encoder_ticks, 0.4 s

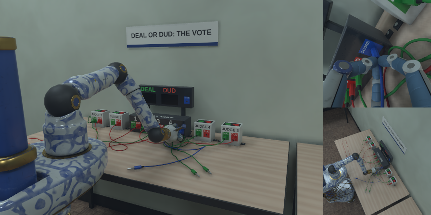R joints -6 74 -30 103 -9 -72 -150, 694 -140 44, 96 -1 -26, -26 0 -96, 1, tips 0 -7 144, 9 5 145, -7 5 145. Torso joints 507. Base. Camera -575 -671 489, 88 43 -21, 44 -90 -2
1976,2892,1706,3216,1940,1226,345,1,0,-7,144,9,5,145,-7,5,145,507,0,0,2048

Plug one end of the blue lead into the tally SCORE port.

1975,2891,1705,3231,1941,1207,343,14,0,-18,146,15,9,146,-15,9,146,507,1,0,2048
